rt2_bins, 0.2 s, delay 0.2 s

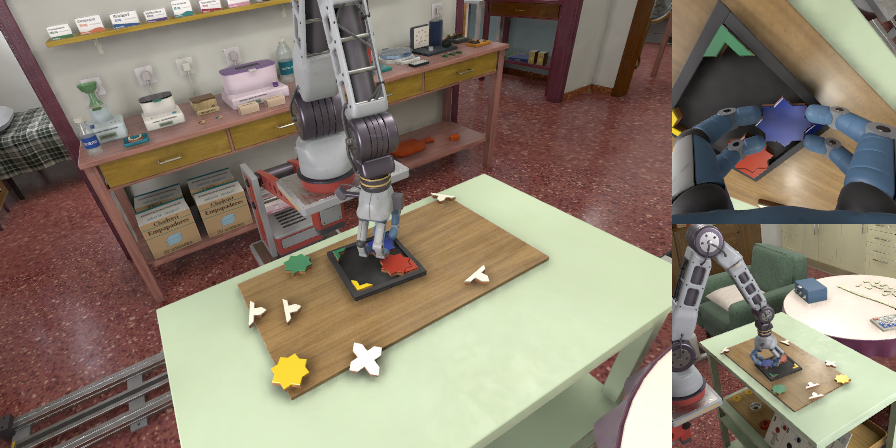R 670 -56 27, 1 0 -100, -63 78 0, 44, tips 18 -30 131, 18 30 131, -18 30 131, -18 -30 131. Base. Camera 1244 -395 557, -76 32 -57, 46 88 -12

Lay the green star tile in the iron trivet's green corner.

0 123 116 138 128 128 116 159 128 127 128 128 129 128 128 129 128 128 127 128 128 128 128
